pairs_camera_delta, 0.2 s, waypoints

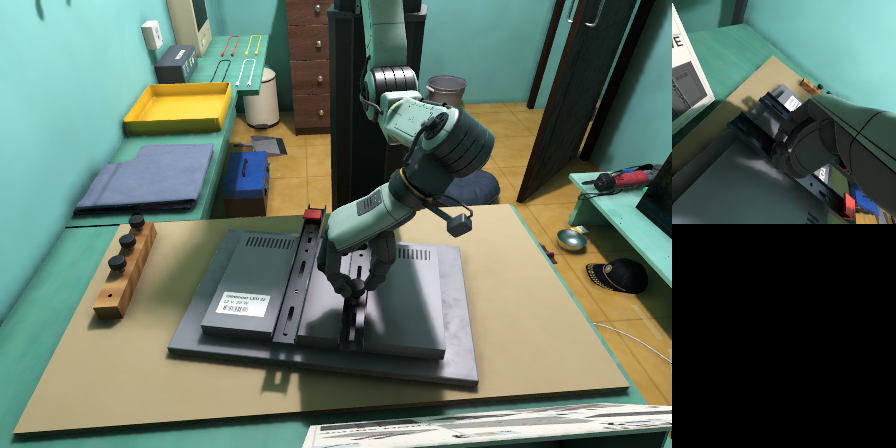R 34 91 667, 1 78 62, -100 2 -1, 18, tips 19 37 148, 31 75 149, 8 74 149, -13 52 67. Base. Camera 595, -1 -78 -62

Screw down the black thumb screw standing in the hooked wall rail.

position x=-1 y=+1 z=+0 rotation rx=+0.1 ry=-8.9 rz=-7.4 grip=+1 thumb thumb_x=+0 thumb_y=-1 thumb_z=+0 index index_x=+0 index_y=+0 index_z=-1 middle middle_x=+0 middle_y=+1 middle_z=+0 ring ring_x=+0 ring_y=+0 ring_z=+0 | base forward=+0 left=+0 turn_left=-0.1
